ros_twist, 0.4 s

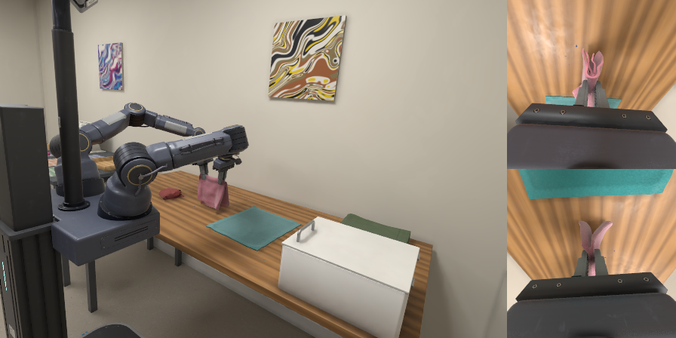R 606 -98 163, 9 18 -98, -100 2 -9, 11. L 610 18 162, 8 -17 -98, 100 -2 8, 11. Base. Camera -431 -942 550, 82 52 -23, 55 -83 8

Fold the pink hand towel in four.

right_twist: {linear: {x: 0.016, y: 0.001, z: -0.008}, angular: {x: -0.01, y: -0.31, z: -0.01}}
right_gripper: {position: 0.008}
left_twist: {linear: {x: 0.014, y: 0.000, z: -0.008}, angular: {x: -0.02, y: -0.32, z: -0.01}}
left_gripper: {position: 0.008}
cmd_vel: {linear: {x: 0.000, y: 0.000}, angular: {z: 0.000}}
